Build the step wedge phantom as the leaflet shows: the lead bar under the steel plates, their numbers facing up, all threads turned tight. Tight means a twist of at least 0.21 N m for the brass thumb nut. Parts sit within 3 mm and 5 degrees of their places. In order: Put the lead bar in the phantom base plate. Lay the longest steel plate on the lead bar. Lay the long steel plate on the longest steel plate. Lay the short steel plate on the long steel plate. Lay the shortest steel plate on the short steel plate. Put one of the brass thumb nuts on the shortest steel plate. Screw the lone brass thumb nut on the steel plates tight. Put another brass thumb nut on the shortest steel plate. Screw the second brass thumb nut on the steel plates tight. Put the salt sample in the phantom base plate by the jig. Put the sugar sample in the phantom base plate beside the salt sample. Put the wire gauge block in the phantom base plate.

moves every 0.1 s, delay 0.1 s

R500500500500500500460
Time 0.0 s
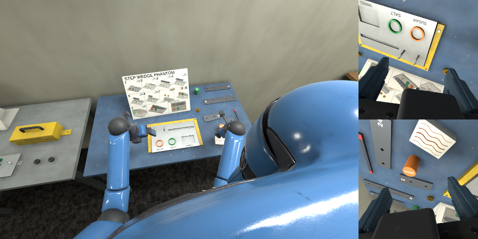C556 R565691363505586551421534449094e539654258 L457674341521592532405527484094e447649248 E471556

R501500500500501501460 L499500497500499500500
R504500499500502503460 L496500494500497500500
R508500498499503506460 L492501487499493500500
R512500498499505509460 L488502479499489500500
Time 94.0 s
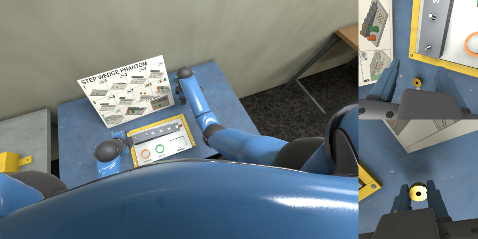C566 R507697369501600500503500600029e537641295 L438678304494588547524547415060e452641198 E493566

R500499500
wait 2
R500493500
R500485500
R500475500
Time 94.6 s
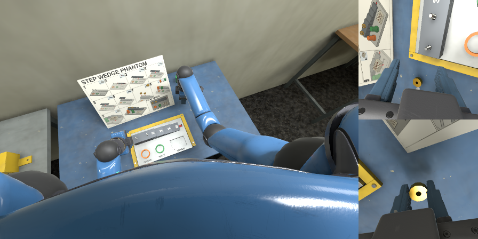C566 R507695369501600500503500600029e537640295 L438678303494588547524547415060e452641198 E493566

R500468499
R500471500
R500479500
R500488500
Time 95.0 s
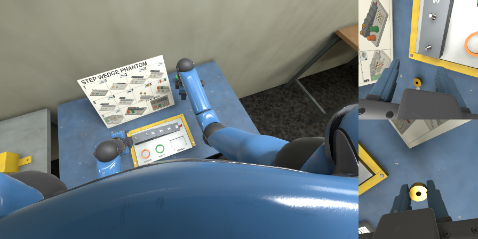C566 R507683369500600500503500600029e536640296 L438678304494588547524547415060e452641198 E493566

R500494500
hold
R500499500
hold
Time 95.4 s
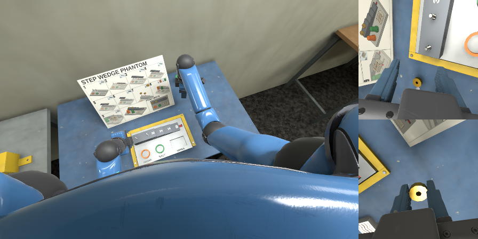C566 R507680369501600500503500600029e536639297 L438678303494588547524547415060e452641198 E493566

hold
B499499503
B496496512
B492491524
B488486535
B485482546
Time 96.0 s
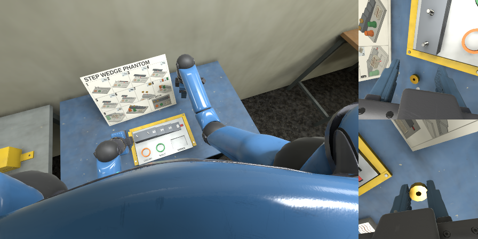C566 R507680368501600500503500600029e537639296 L438678303494588546524546415060e453641197 E493566

B483478556
B480475563
B478473569
B478472573
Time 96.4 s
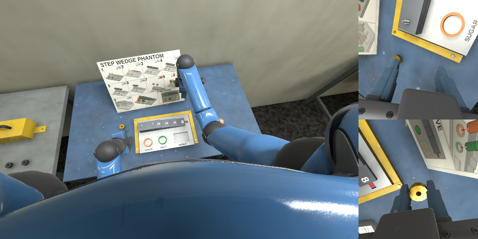C566 R507680369501600500503500600029e536639297 L438678304494588547524547415060e452641198 E493566

B478471574
B478471572
B478472569
B480475565
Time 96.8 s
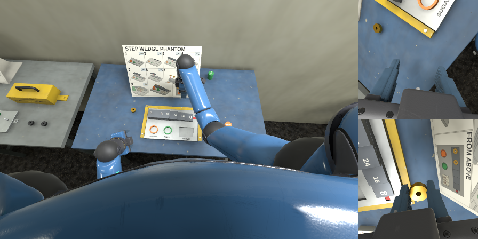C566 R507680369501600500503500600029e536639297 L438678304494588547524547415060e452641198 E493566

B482478558
B485482548
B488486538
B492490527
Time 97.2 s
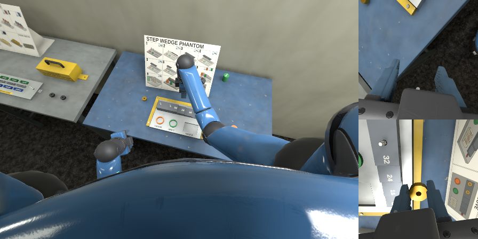C566 R506680369500600500503500600029e535639297 L438678304494588547524547415060e452641199 E493566

B496495514
hold
hold
hold
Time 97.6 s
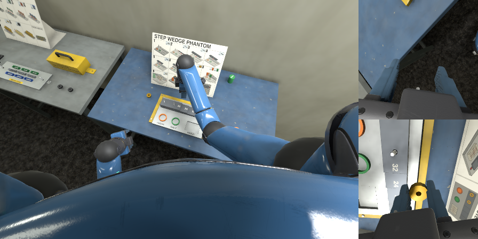C566 R506680369500600500503500600029e535639297 L438678304494588547524547415060e452641198 E493566

hold
hold
hold
hold
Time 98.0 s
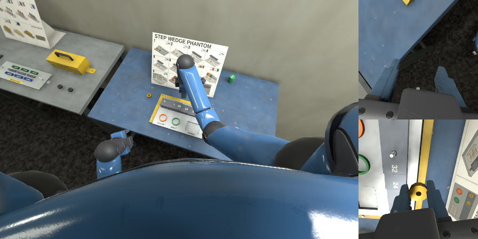C566 R507680369501600500503500600029e536639297 L438678303494588547524547415060e452641198 E493566

hold
hold
R495500499500498500500
R488501498500495500500
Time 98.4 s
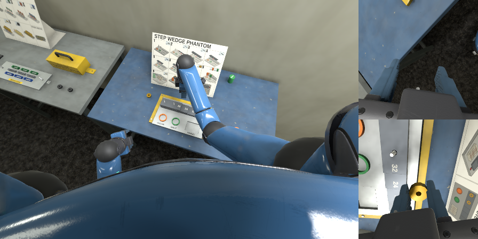C566 R507680369501600500503500600029e536639297 L438678303494588547524547415060e452641198 E493566

R478502497500490500500
R469503496500486500500
R463505495500484500500
R461505496500483501500
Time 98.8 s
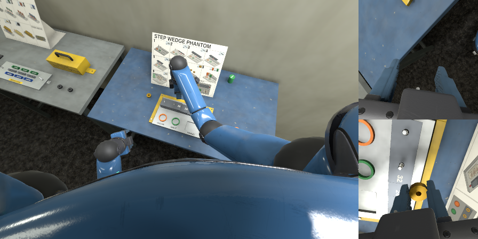C566 R497681367501600500489500599029e531638297 L438678304494588547524547415060e452641198 E493566

R464505496500484501500
R469505496500486501500
R478506496500490500500
R487505498501494500500
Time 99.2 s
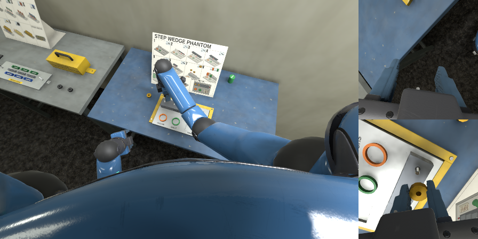C566 R482684365500600499465501594029e525635299 L438678303494588547524547415060e452641198 E493566

R494504499
R498503500
R500502500
hold
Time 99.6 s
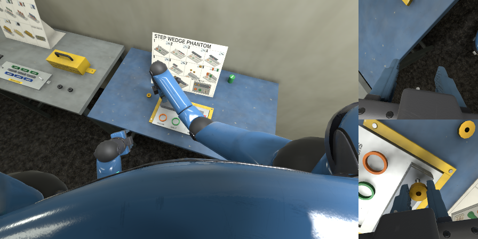C566 R478686365500600500460500592029e522634299 L438678304494588547524547415060e452641198 E493566

hold
hold
R501500499
R501502499499500501500
R501503499
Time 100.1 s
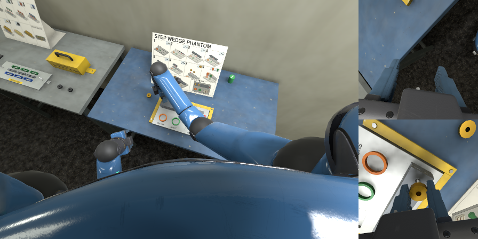C566 R478686365500600500460500592029e523634299 L438678304494588547524547415060e452641198 E493566

R501503499
R501504499
R500505500
R500505500
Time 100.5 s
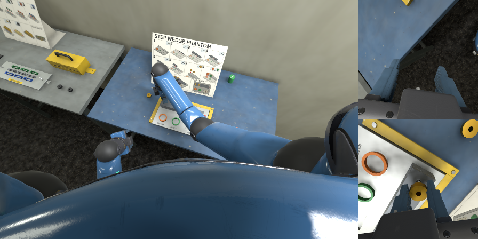C566 R478688364499600499460500592029e523634299 L438678303494588547524547415060e452641198 E493566

R500504500
R500504500
R500504500
R500504500
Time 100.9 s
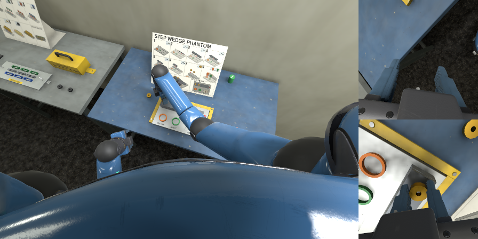C566 R478691365499600499460500592029e523634299 L438678303494588547524547415060e452641198 E493566

R500503499
hold
hold
R501501500500522500500
